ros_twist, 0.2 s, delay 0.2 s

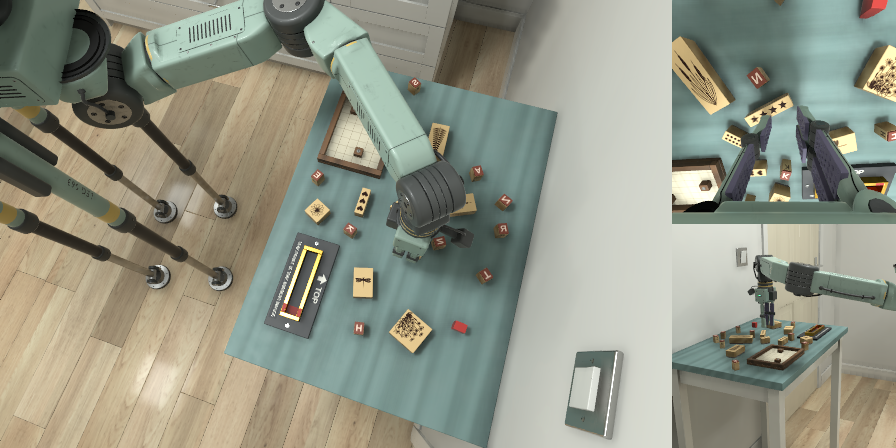R 750 -257 65, 0 0 -100, -39 -92 0, 32. Base. Camera 656 -459 832, -5 30 -95, 100 -1 -6

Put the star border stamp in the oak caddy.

twist: {linear: {x: 0.021, y: 0.027, z: 0.005}, angular: {x: -0.01, y: 0.00, z: -1.44}}
gripper: {position: 0.032}
cmd_vel: {linear: {x: 0.000, y: 0.000}, angular: {z: 0.00}}
